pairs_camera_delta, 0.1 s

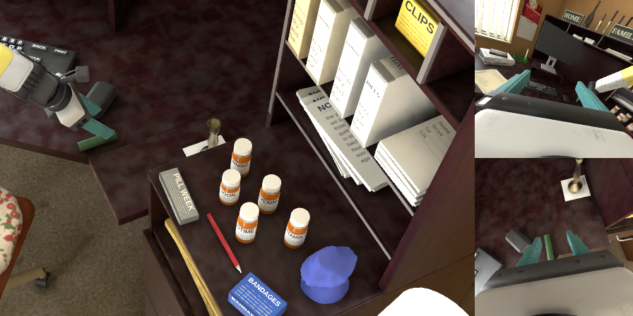R -296 -79 1648, 42 29 86, 48 74 -48, 60. L -806 -99 1251, 40 -67 63, 91 22 -34, 110. Camera 2148, 8 -58 -81

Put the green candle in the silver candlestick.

R: position x=-42 y=+10 z=+20 rotation rx=+0.0 ry=+1.1 rz=+0.4 | L: position x=+0 y=+0 z=+0 rotation rx=+0.1 ry=+0.1 rz=+0.0
